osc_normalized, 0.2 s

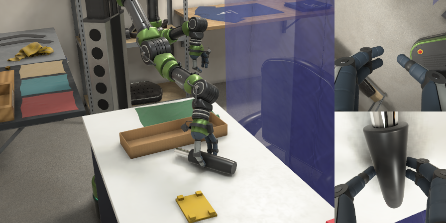R 556 -710 816, 20 -7 -98, 30 95 -1, 46, tips 0 -31 145, 12 32 147, -12 32 147. L 361 102 868, 18 38 -91, -37 -83 -41, 22, tips 0 20 145, 12 -19 147, -12 -19 147. Base. Camera 830 -1998 1604, -28 87 -42, 96 28 -5

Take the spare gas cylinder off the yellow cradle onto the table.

[0.000, 0.000, 0.000, 0.000, 0.000, 0.000, 0.51, 0.000, 0.016, -0.014, 0.000, 0.003, -0.010, 0.000, 0.004, -0.010, 0.000, 0.000, 0.000, 0.000, 0.000, 0.000, 0.64, 0.000, 0.000, 0.000, 0.000, 0.000, 0.000, 0.000, 0.000, 0.000, 0.000, 0.000, 0.000]
